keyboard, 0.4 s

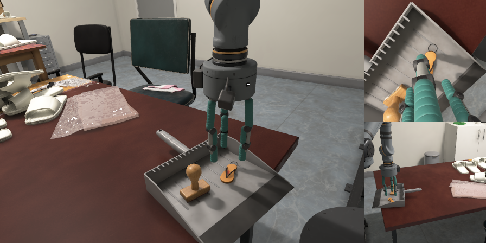R 76 316 448, -2 100 0, 86 2 51, 56. Base. Camera 387, -4 47 88, 100 8 0

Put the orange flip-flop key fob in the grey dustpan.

> r78 w1
